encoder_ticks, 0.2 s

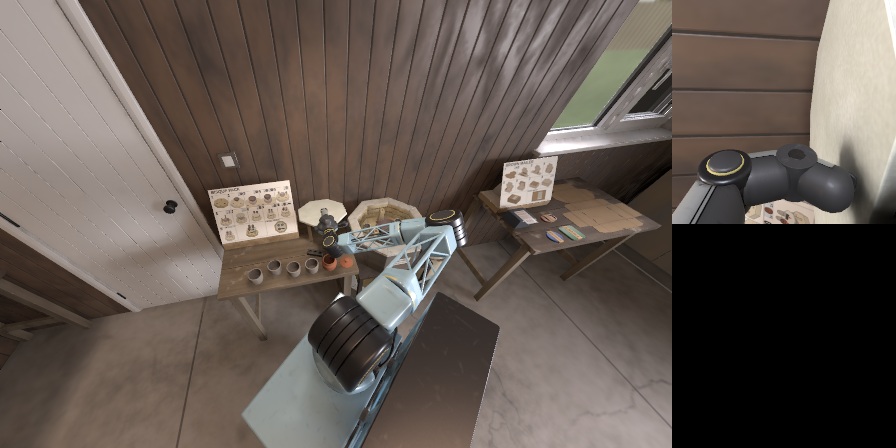R joints 100 93 55 121 -26 -67 117, 591 -525 203, 76 -64 -13, -10 8 -99, 13, tips 0 27 124, 30 64 178, 0 63 178, -30 63 178. Torso joints 679. Base. Head -52 46. Camera -11 139 1031, 43 -55 -72, -79 -61 0
3184,3101,2671,3424,1751,1288,3382,13,0,27,124,30,64,178,0,63,178,-30,63,178,679,0,0,2048,1453,2571

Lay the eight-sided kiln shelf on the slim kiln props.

3194,3092,2672,3439,1735,1277,3385,0,0,33,111,30,47,179,0,45,178,-30,46,179,679,0,0,2048,1453,2571
